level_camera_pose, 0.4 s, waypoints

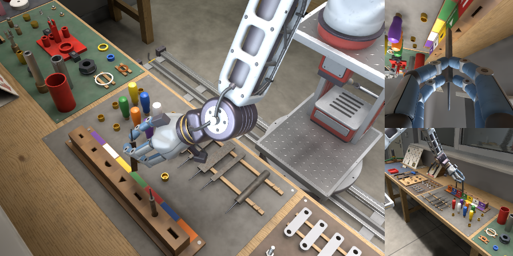R -117 606 435, -72 65 22, -28 1 -96, 0, tips 18 -6 146, 18 7 146, -18 14 146, -18 -14 146. Camera 786, 0 78 63, 100 0 0
R471651359428565522472501404000t500500500i500500500m500500500r500500500

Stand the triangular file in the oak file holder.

R462652355427565522472501404000t500502499i500497499m500496499r500504499
